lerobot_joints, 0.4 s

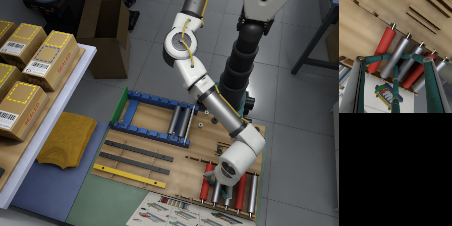R joints 75 10 -100 65 81 -72 -31, 658 -5 804, 0 0 -100, 1 100 0, 36, tips 0 -25 200, 21 13 200, -21 13 200. Torso joints 430. Base. Camera 921 -117 1765, -47 -14 -87, -26 96 -2
{"j1.pos": 75.0, "j2.pos": 9.7, "j3.pos": -100.3, "j4.pos": 64.9, "j5.pos": 80.6, "j6.pos": -72.1, "j7.pos": -31.2, "grip.pos": 21, "thumb_x.pos": 0.0, "thumb_y.pos": -25.1, "thumb_z.pos": 200.0, "index_x.pos": 20.7, "index_y.pos": 12.9, "index_z.pos": 199.7, "middle_x.pos": -20.5, "middle_y.pos": 13.0, "middle_z.pos": 199.8, "t1.pos": 430.3, "forward.pos": 0.0, "left.pos": 0.0, "turn_left.pos": 0.0}

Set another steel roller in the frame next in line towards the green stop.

{"j1.pos": 75.7, "j2.pos": 10.2, "j3.pos": -100.1, "j4.pos": 66.0, "j5.pos": 80.9, "j6.pos": -72.7, "j7.pos": -30.8, "grip.pos": 8, "thumb_x.pos": 0.0, "thumb_y.pos": -13.8, "thumb_z.pos": 196.9, "index_x.pos": 10.9, "index_y.pos": 6.2, "index_z.pos": 196.3, "middle_x.pos": -10.9, "middle_y.pos": 6.1, "middle_z.pos": 196.5, "t1.pos": 430.3, "forward.pos": 0.0, "left.pos": 0.0, "turn_left.pos": 0.0}
